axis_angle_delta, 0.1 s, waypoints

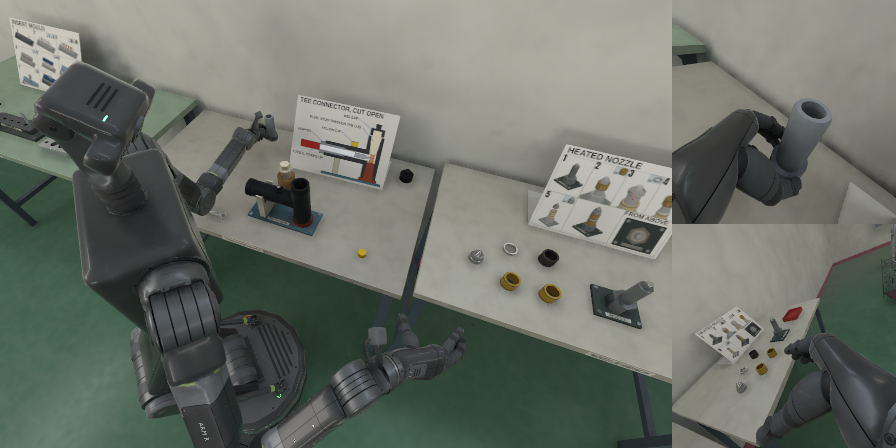R 427 -409 323, 71 54 -45, 65 -75 13, 96, tips 15 -12 123, 21 106 124, 4 106 125, -13 107 122, -28 104 102. L 470 648 86, 76 9 -64, 13 -99 1, 45, tips 15 -17 124, 24 -77 125, 6 -77 125, -10 -40 59, -21 -40 53. Base. Camera 113 -522 996, 32 52 -79, 87 -49 3

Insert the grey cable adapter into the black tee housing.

right position: -0.1 0.1 0.0; rotation: 0.91 0.42 0.06 0.1; thumb: 0.0 0.0 0.0
left position: -0.5 -0.4 0.8; rotation: 0.16 -0.09 0.98 0.6; gripper: 3.0; thumb: 0.3 -3.2 -0.9; index: -0.2 1.8 -0.4; middle: 0.0 1.7 -0.5; ring: 0.0 -0.1 -0.2; little: 0.0 -0.1 -0.1
base: 0.0 0.0 0.0
